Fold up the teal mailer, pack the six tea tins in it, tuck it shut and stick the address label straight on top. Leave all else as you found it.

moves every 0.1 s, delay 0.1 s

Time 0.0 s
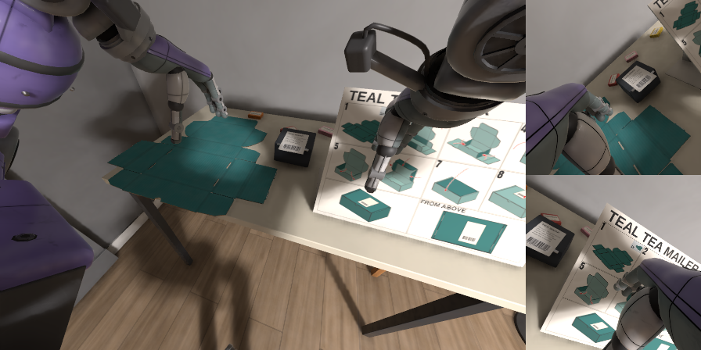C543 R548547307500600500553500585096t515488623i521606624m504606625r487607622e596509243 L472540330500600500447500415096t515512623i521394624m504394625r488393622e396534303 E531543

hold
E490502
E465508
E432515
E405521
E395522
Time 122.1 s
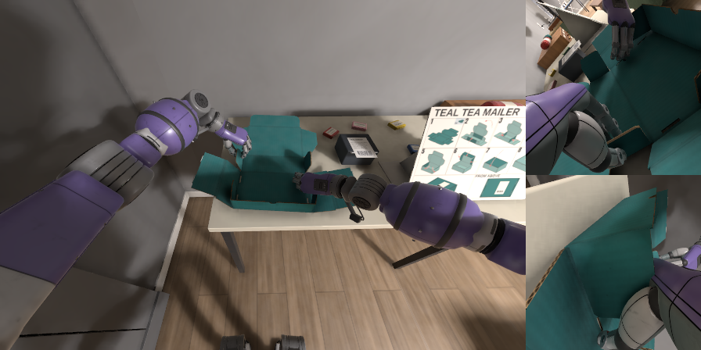C550 R541625346506568574400500507032t516524625i521571626m504571625r487571622e609566259 L479613372500599516400499508011t515466625i521440626m504440626r487438621e437558299 E500550

Rt499501499 Lt500495500i500506500m500506500r500505500
Lt500495500i500506500m500506500r500505500
Rt499500499 Lt500495500i500505500m500505500r500505500
Lt501490496i499505497m500503498r500508500
Rt500499500 L500501500t503478490i499511494m501506496
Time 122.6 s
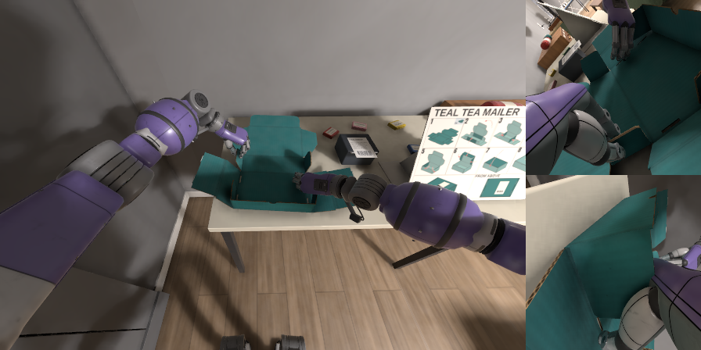C550 R541625346506568574400500507031t515524624i521571626m504571625r487571622e609566259 L479613372501599516400499508000t515462626i521447626m504447627r487446621e437558299 E500550

Lt504467483i498517491m501509494
Rt500500501 Li499516492r501506498
L500500498501500500500i497517492r502507497
L500499492503500500500
L500498486505500500500m501509495
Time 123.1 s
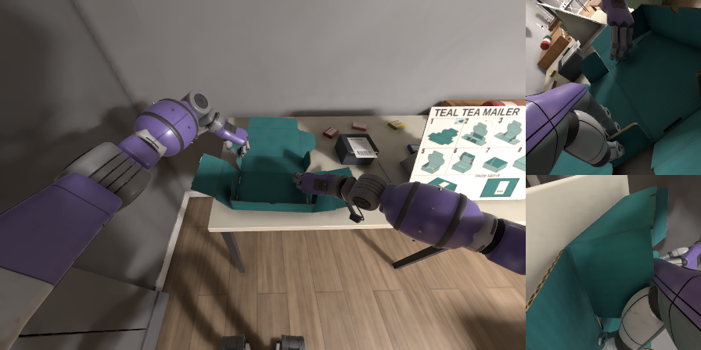C550 R541625346505568574400500507033t514523625i521571626m504571625r487571622e608566259 L479613371500598517400499508000t516460624i523448625m504447625r487449622e436558299 E500550

Rt501500500 L500498483505500499500
L500499482505500499500e472510484
L501500483505500499500
L501502483505500499500
L501504482505500499500
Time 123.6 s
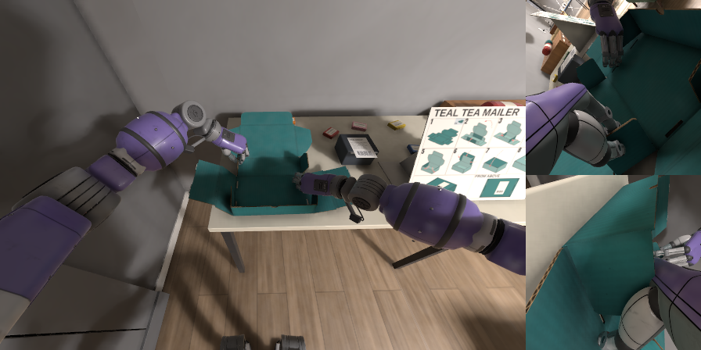C550 R541625346505567574400500507032t515523624i521571626m504571625r487571622e609566259 L479613363501596527400499508000t517459624i524447625m505448625r488451622e422565291 E500550

L500505483505500499500t502470485i495519491m500508496
L500508483505501500500
L500511483506501500500
L499515484508500500500
L498520484511500500500
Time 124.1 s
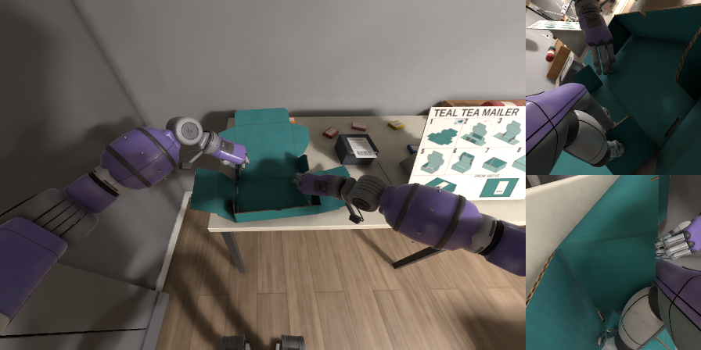C550 R541625347505567574400500507032t515523625i521571626m504571625r487571622e608566259 L479613355502592539400499508000t515458624i521446626m505448625r488450622e412569283 E500550

L497524484513500500500
R501504501 L496528485514500500500
L496531487515501500500
L495532489513501500500
L495530494506501501500
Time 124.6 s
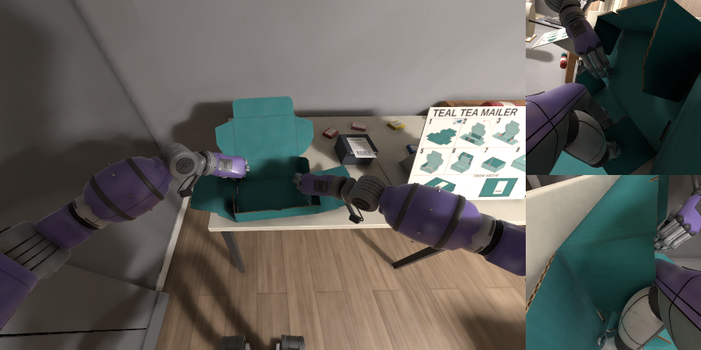C549 R541625347505567574400500507032t515523625i521571626m504571625r487571622e608566260 L480614351505576565400501507000t512457623i520444626m505447626r487448623e404574272 E500550

hold
hold
hold
L498512500
L498507501497499502500
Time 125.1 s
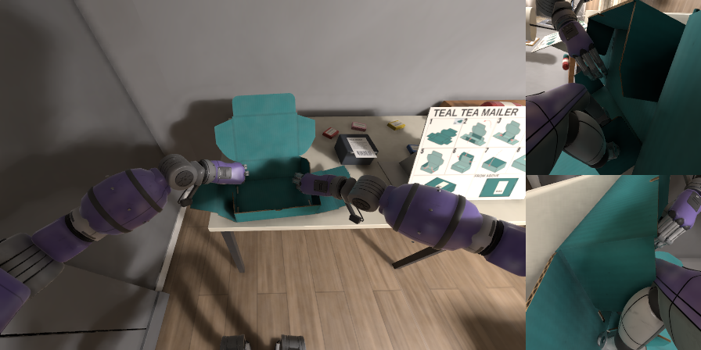C549 R541625347505567574400500507032t515523625i521571626m504571625r487571622e608566260 L479617349505573568400501507000t510457623i520445626m505446626r487448623e402576268 E500550

L499506504500493502500
L501506507503488501500
L501507510505492500500
L499508513506500501500
Rt500500499 L497508516506505501500t508472486i499519491m500511494r502510495
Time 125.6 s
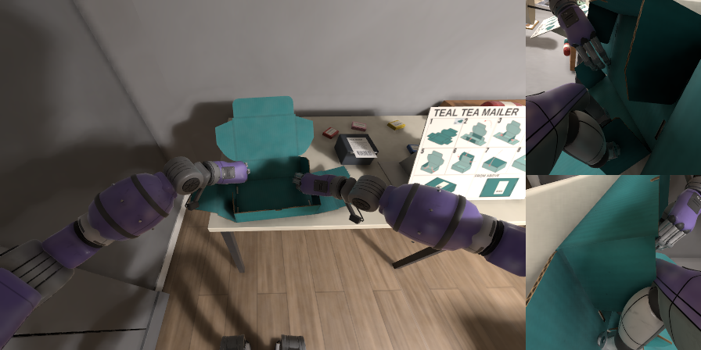C549 R541625347506567574400500507032t515523625i521571626m504571625r487571622e608566259 L479617351497570571400500496000t510457623i521446626m505446626r487446624e404580266 E500550

L497508517506507501500
L498508516506506501500
L498507513505505500500i502517492r502512494
L498507510503503500500
Rt500500501 L498507508502502500500
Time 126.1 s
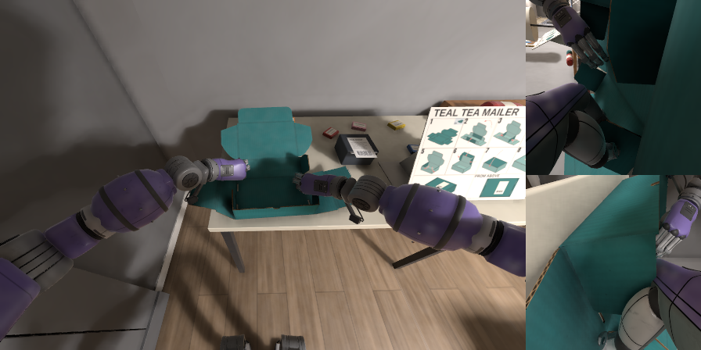C549 R541625347506567574400500507032t515523624i521571626m504571625r487571622e608566259 L479617357504564577400500505000t510458623i517447625m504446626r487445624e404577269 E500550

L499509504
L498510500
L499511497
L498512495
L498514494
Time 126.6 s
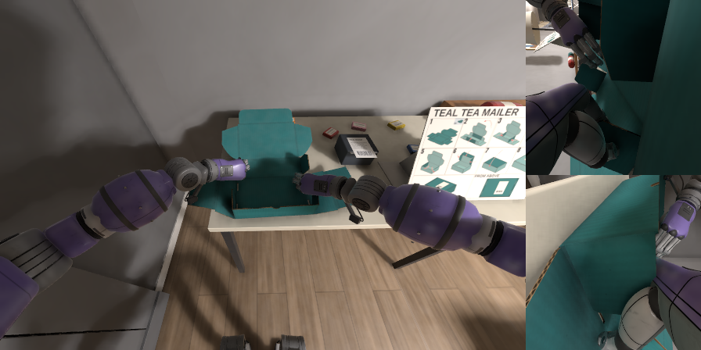C549 R541625347506567574400500508032t515523624i521571626m504571625r487571622e608566259 L479618358506562578400500507000t509458623i517447625m504446626r487445624e404577269 E500550

L498516493i503518492r501510495
L497518492
L497520491
L497521491
L497522492
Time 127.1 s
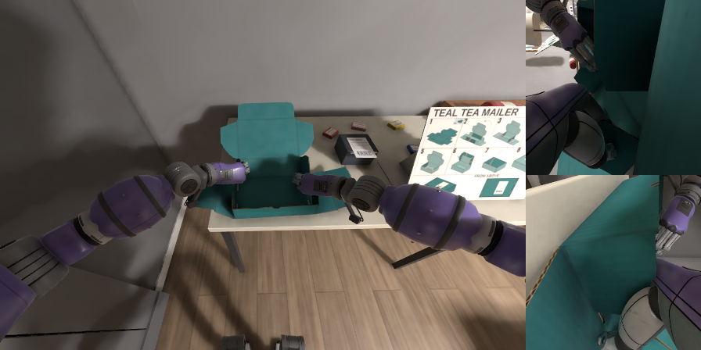C549 R541625347506567574400500508032t515523624i521571626m504571625r487571622e608566259 L479618355506560580400501507000t506457622i520446625m504446626r487445624e403578267 E500550

L497522493
L497523494
Rt501500500
hold
hold
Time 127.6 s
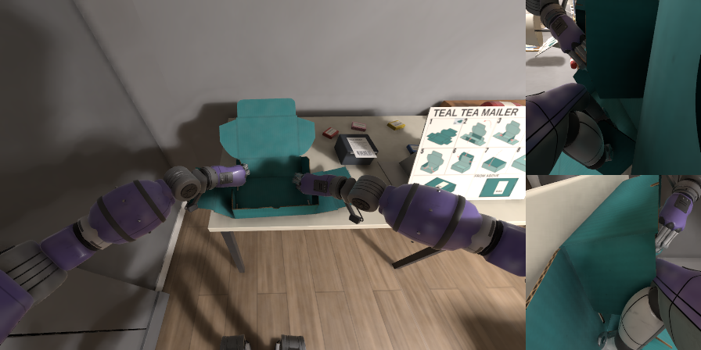C549 R541625347506567574400500508032t515523624i521571626m504571625r487571622e608566259 L479619354506559580400501507000t502457621i520446625m504446626r487445623e403579265 E500550

L497511498497501502500
L498503499499500501500t512479492i500514494m501508496r501507497
L499502500t504493498i500505498m500503499r500502499
L500502500t499500500i500500499m500499500r500499500
Lt499501500i500499500r500499500
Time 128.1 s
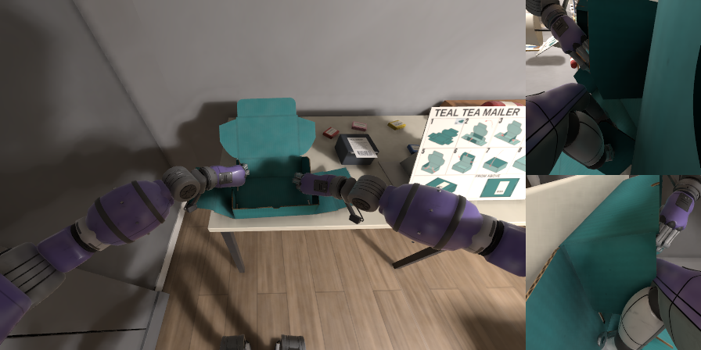C550 R541625346506567574400500508033t515523624i521571626m504571625r487571622e608566259 L479619353506559580400501506000t503458621i520445626m504445627r486444624e403579264 E500550

Lt500502500i500499500m500498500r501498500
Lt501502500i500498500r500498500
Lt503505500i500495500m500493499r501494499
Lt508507502m500495499r500494499
Lt510506502i501496500r501496498
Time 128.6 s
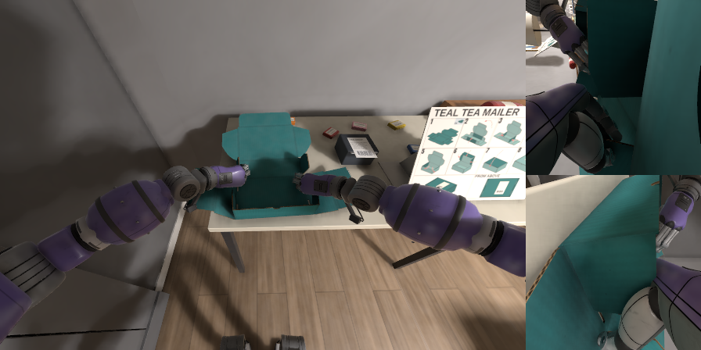C550 R541625346506567574400500507033t515523624i521571626m504571625r487571622e608566259 L479619353506560580400501507004t502461622i520442625m504442626r487441624e403579264 E500550

Lt509504502r500499499
L500500501499500500500t506504501i501498500m500498500r500499499
L499496501493497500500t503508501i501493500m500493500r500494500
L498491502486493501500
R501503499502498500500 L498488503482492501500t501505500i500495500
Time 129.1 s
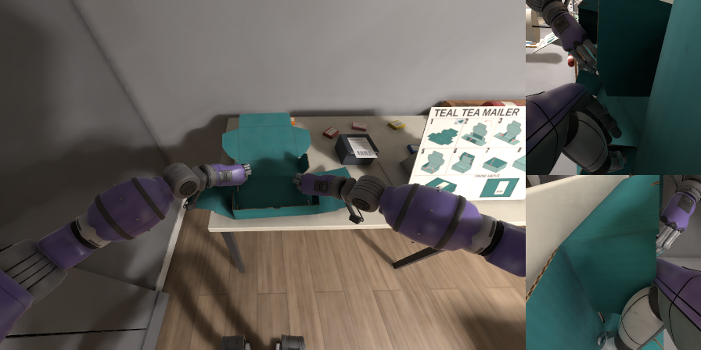C550 R541625346506567574400500508033t515523624i521571626m504571625r487571622e608566259 L479618353503565576400501504022t514471624i521435625m504434626r487434622e403578265 E500550

R500503499502496500500 L497490504481494501500
R500504498501496500500 L497493505480496500500
R500504498501496500500 L498495505479498499500
R501504498502495500500 L499496506479499499500
R501504498502495500500t499500500 L499496506480499499500
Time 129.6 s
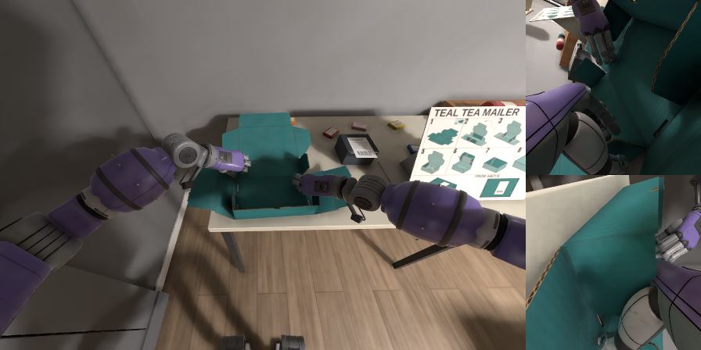C550 R540625346501566575400500502033t515523624i521571626m504571625r487571622e609563261 L477615354497587549400499496028t515474624i521432625m504431626r487431622e407574275 E500550

R501505498502496500500 L498497507480499499500
R501505497502496500500 L498498507480500499500
L499498507480500499500
Rt500501500 L499498507480500499500
L499498507480500499500
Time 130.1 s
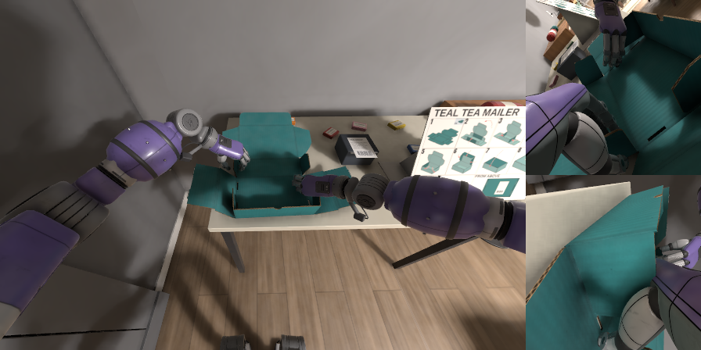C550 R540625345497566575400500496033t515523624i521571626m504571625r487571622e610557264 L476614356498599515400499495028t515474624i521432625m504431626r487431622e416568286 E500550

L499499507480500499500
L499500507481499499500
L499500507482499499500
R502505499502499501500t501501500 L499499504488500500500
L500499501494500501500
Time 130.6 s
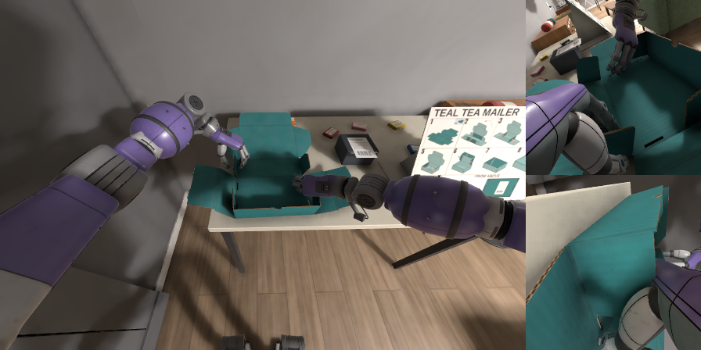C550 R540625345497566575400500496033t515523624i521571626m504571625r487571622e610556265 L476613358501598481400500495028t515475624i521432625m504431626r487431622e435559298 E500550

hold
L499501501
hold
hold
Rt500502500
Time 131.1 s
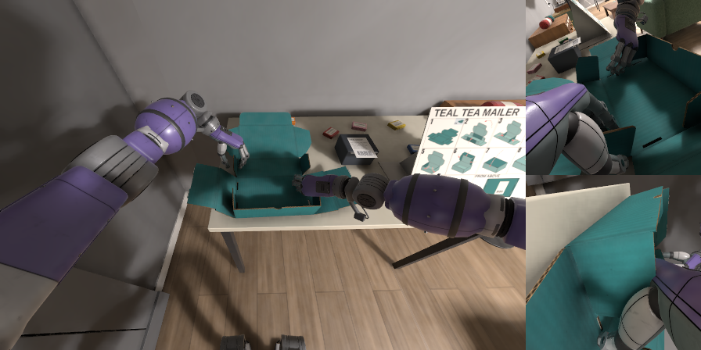C550 R540625345496566575400500495033t515523624i521571626m504571625r487571622e610555265 L476613358500598478400499495028t515475624i521432625m504431626r487431622e440556300 E500550

hold
R498505499502501500500
R499505500502504499500
R501505500502506499500
R502505500503507499500
R501505500503507499500
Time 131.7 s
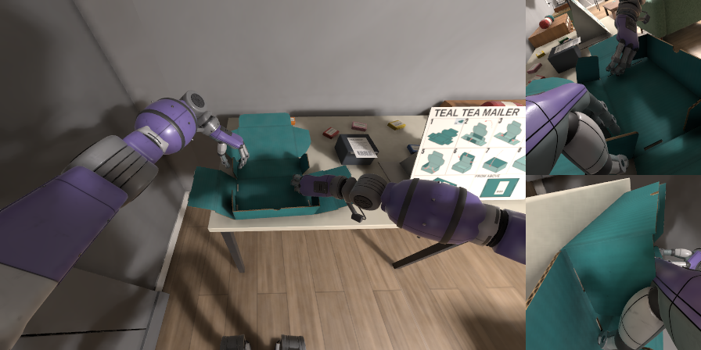C550 R539625345501567574400501500032t515524624i521571626m504571625r487571622e609562261 L476613358500598478400499495028t515475624i521432625m504431626r487431622e439556300 E500550

R501505500503508498500t500499500
hold
hold
R502504500502501500500
hold
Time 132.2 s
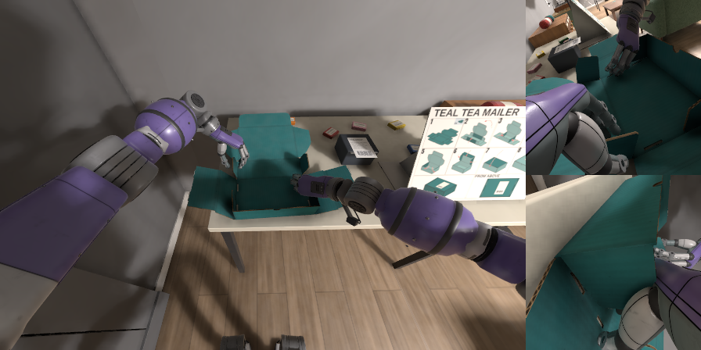C550 R539625345509566575400503509032t515523624i521571626m504571625r487571622e607570257 L476613358500598478400499495028t515475624i521432625m504431626r487431622e439556300 E500550

hold
L501500500t500499500i500501500m500502499r500502500
L502500500t500495500i500505500m500506499r500506500
Lm500506500
L501500500i500505500r500506500
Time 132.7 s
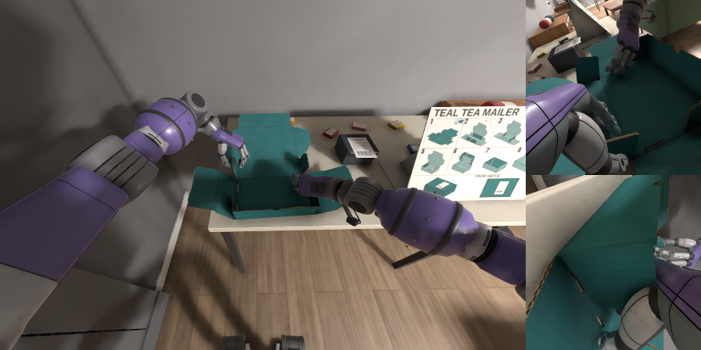C550 R539625345509566574401503510033t515523624i521571626m504571625r487571622e607570257 L476613358500598478400499495023t515472624i521434625m504435625r487435622e439556300 E500550

Lt500496500i500505500m500505500r500506500
Li500505500m500505500r500506500
Lt500497500i500505500m500505500r500506500
L500500500501500500500t500496500i500505500m500505500r500506500
L500501497506500500500t500496500i500505500m500505500r500506500
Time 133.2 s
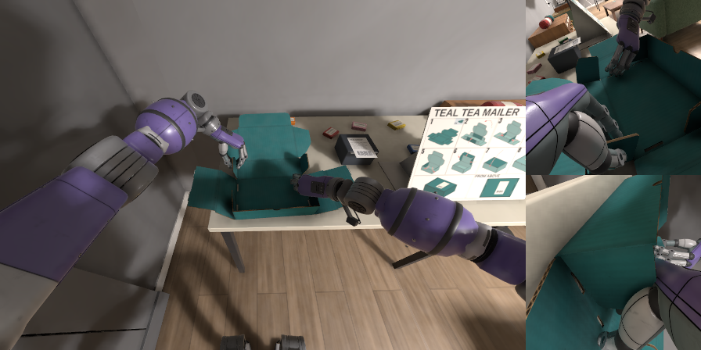C550 R539625345509566574401503510033t515523624i521571626m504571625r487571622e607570257 L476613358500598478400499495011t515467624i521441625m504442626r487443622e439556300 E500550

L501502492511499500500t500496500i500506500m500506500
L501503488513499501500t500496500i500506500m500505500
L502501487516500501500t500499500i500501500m500501500r500502499e460516476
R501505500 L502502486518500501500t501487496i499507497m500503498r501504498
R501505500503500500500 L502503485519500501500t503476489i499513493m501506496r501505498
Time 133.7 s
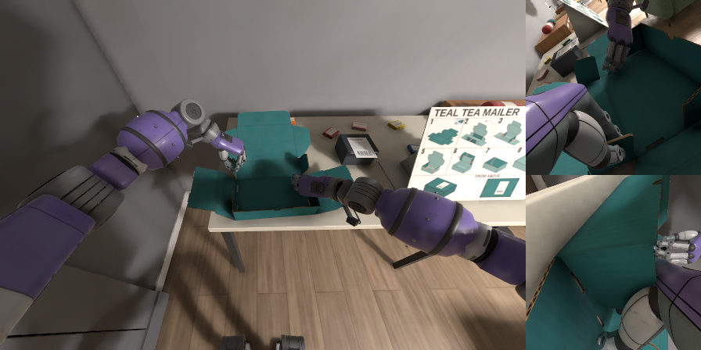C550 R539625345509566574401503510033t515523624i521571626m504571625r487571622e607570256 L477613354498600501400498494001t515464625i521448626m504448626r487448622e423564292 E500550

R501505499504500500500 L502504485520501501500t505468484i499515491m501508495
R501505498505500500500 L501505485520501501500t505470485
R501505498505499500500 L501506486519500501500t504470486i498518491m500510496r501505498
R502506499505499500500 L501508487519500501500i499520491
R502507499505499500500 L501509487520501501500m501511495r501506497
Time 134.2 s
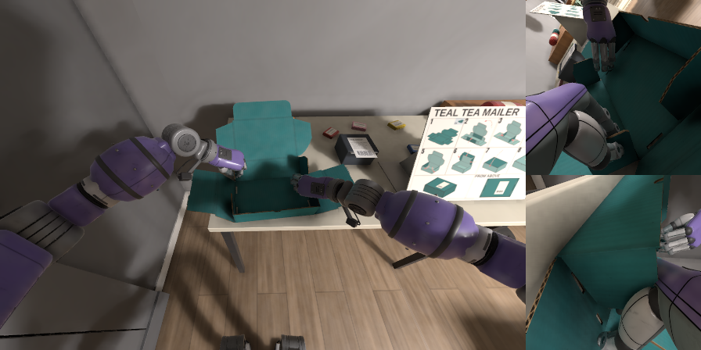C550 R539624345508564577400503509033t515523624i521571626m504571625r487571622e607571256 L477615348497593536400499494000t515460623i522448625m504448625r488449622e408570279 E500550

R502508498505500501500 L500511488520501501500
R502508498505500501500 L500512489519500502500
L500514490519500502500
L499515491519500502500
Rt500501499 L499516491519500502500
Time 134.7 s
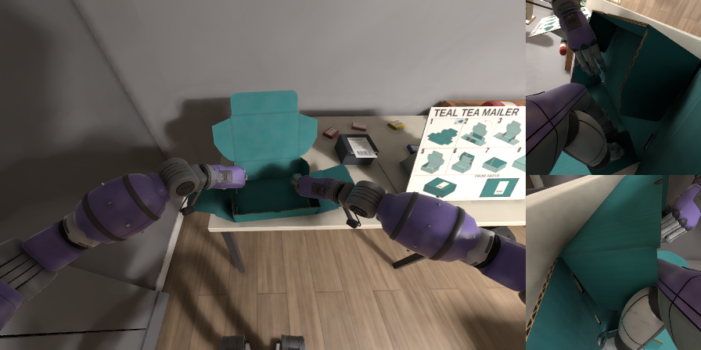C549 R539624345508562578400501509033t515523624i521571626m504571625r487571622e607571255 L478617343496575567400500495000t514461623i520449625m506449625r488449622e401576265 E500550

L499517492517499502500
L499517493511499501500
L499516495
L498512499500500501500
Rt500500501 Lt506470485i500518491r500504498
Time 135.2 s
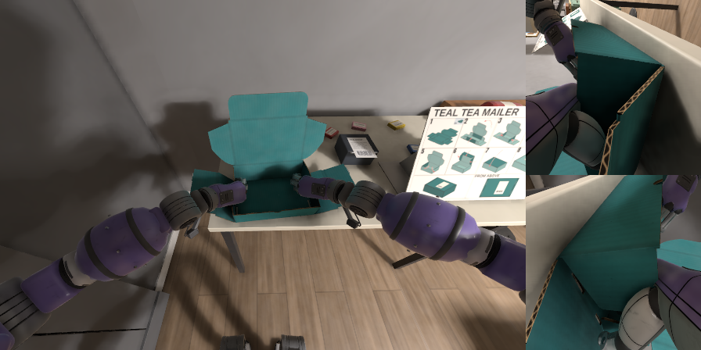C549 R539624345508562578400502508032t515524624i521571626m504571625r487571622e607571255 L478621339496559581400500495000t514461624i520449625m506449625r488450621e401584253 E500550

L498508502499499501500
L498508502
hold
R502509500
R502509502 L498509501498498500500
R502509503 L497510500496498500500
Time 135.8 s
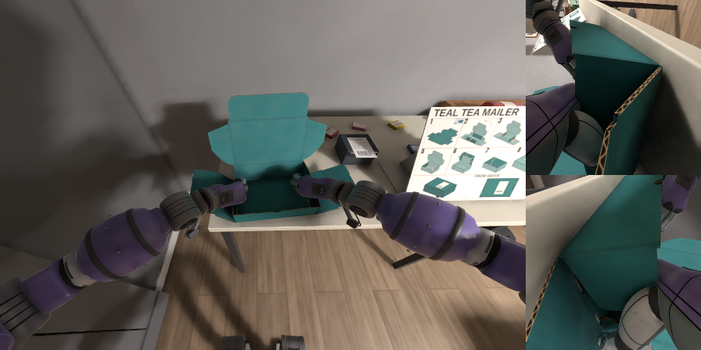C549 R539624345508562578400502509033t515523624i521571626m504571625r487571622e607571255 L478622339496559581400500495000t514461623i520449625m506449625r487450621e401584253 E500550

R501508504t501501500 L497510499496498500500
R501508505 L497510499496497500500
R501507505 L498510498495497500500
R501507505 L497510498495497500500
L498509498
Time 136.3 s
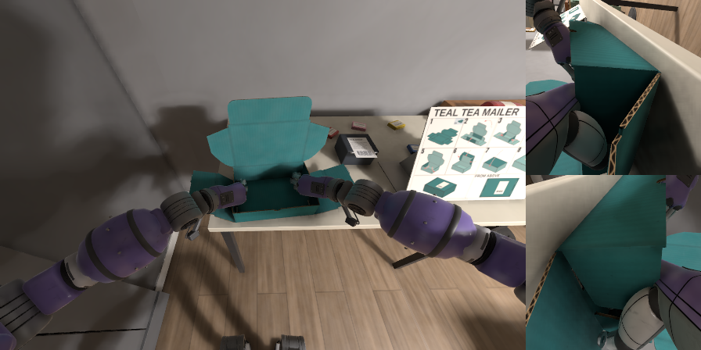C549 R539625346508562578400502509032t515523625i521571626m504571625r487571622e607571256 L478623338494562578400500492000t514461624i520449625m506449625r487449621e401585252 E500550

Lt508470486m499511494r501504499
hold
R502506501
Rt500501500i500495500m500497500r500496500 Lt508469485i500517492m501509495
Rt499500500i500493500m500495500r500495500
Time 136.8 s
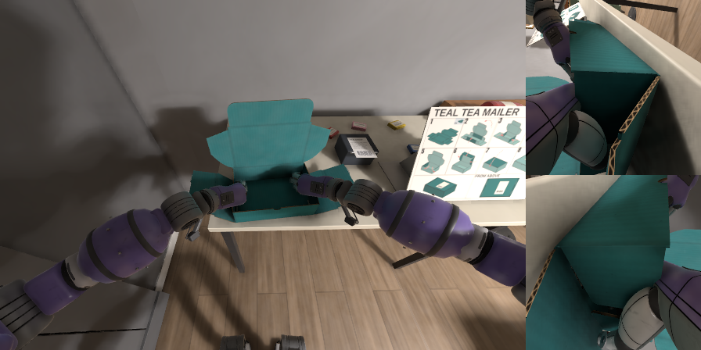C550 R539625347508562578400501509032t516523625i521571626m504571625r487571622e606571256 L478623338493564577400500491000t513461624i520449625m503449625r487449622e401585252 E500550

Rm500495500r500495500
Ri500493500m500495500r500494500
Ri500493500m500495500r500494500
Ri500493500m500495500r500494500
Ri500493499m500495500r500494500
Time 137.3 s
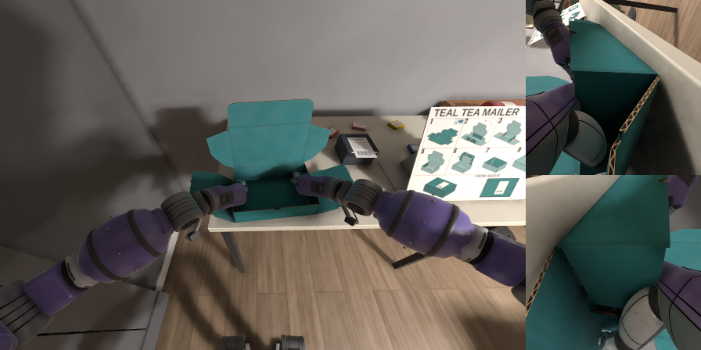C550 R539625347508561579400501509025t515523625i521562626m504565625r487564622e606571256 L478624338493564577400500491000t513461624i519449625m504449625r487449622e401585252 E500550

Ri500493499m500495500r500494500
Ri500494500m500495500r500494500
Ri500496500m500495500r500494500
Rm500495500
Rm500495500r500499499
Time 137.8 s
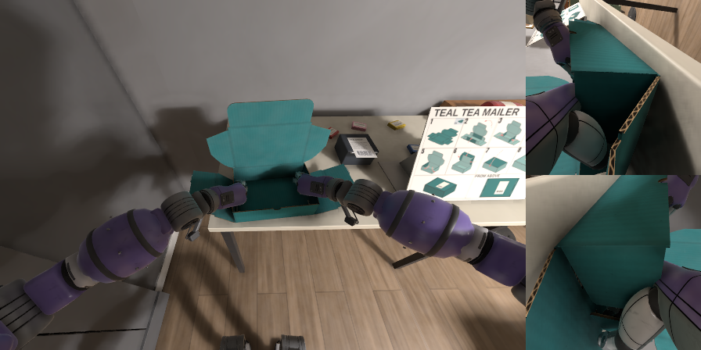C550 R539625347508561579400501509016t515523625i521552626m504556625r487554622e606571256 L478624338493564577400500491000t513461624i519449625m504449625r487449622e401585252 E500550

Rt501509499i500496499m500499499r501497499
Rt502522495i499489496m500497498r501496498
Rt503532489i498483492m500494496r501495498
Rt503528488i498484491r501494497
Rt503526489i497482491m501492497r501493497 L498506500t509469485m501510495r501505498
